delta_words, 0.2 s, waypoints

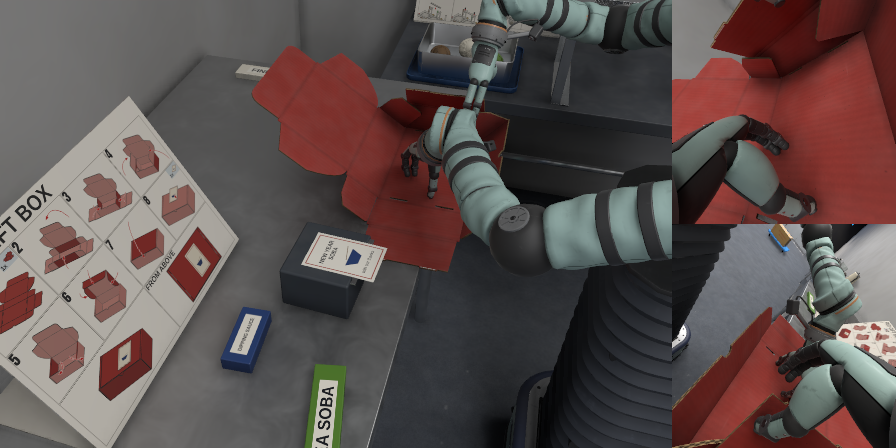R 257 630 1033, -5 100 2, -41 0 -91, 52, tips 11 6 104, 18 71 106, 4 70 105. L 153 742 949, 0 100 1, 40 1 -92, 59, tips 12 -3 104, 17 -72 105, 3 -76 105. Base. Camera 1556, -1 67 75, 100 1 0

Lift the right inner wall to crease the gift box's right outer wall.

R left 11 down 21 near 35 tipaway 1 ccw 4 tipright 1 close 15t501505501i500500500m500500500 L left 1 down 11 near 1 tipnear 1 open 2t501500500i500496500m500499500 B500500500
